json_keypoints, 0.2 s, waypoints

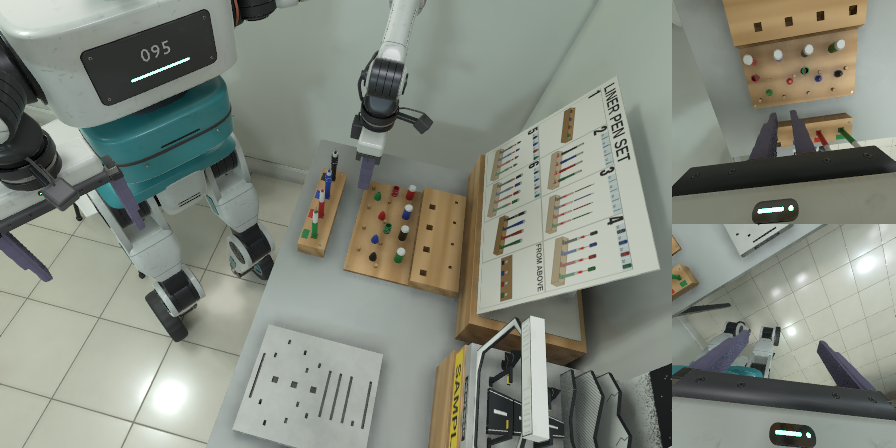R 298 -225 262, 0 0 -100, 0 -100 0, 128. L 371 288 106, 0 0 -100, 58 -82 0, 24. Base. Camera 747 -195 817, -38 41 -83, 66 75 7
{"right": {"points": [297.5, -224.7, 381.5, 297.6, -150.6, 261.6, 297.6, -298.6, 261.5]}, "left": {"points": [371.5, 288.8, 226.2, 384.1, 270.4, 106.2, 358.6, 306.6, 106.2]}, "base": [0.0, 0.0, 0.000]}

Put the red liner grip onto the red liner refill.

{"right": {"points": [297.4, -224.5, 381.5, 297.4, -150.5, 261.5, 297.4, -298.5, 261.5]}, "left": {"points": [385.5, 329.4, 210.2, 398.6, 311.5, 90.3, 373.1, 347.7, 90.2]}}
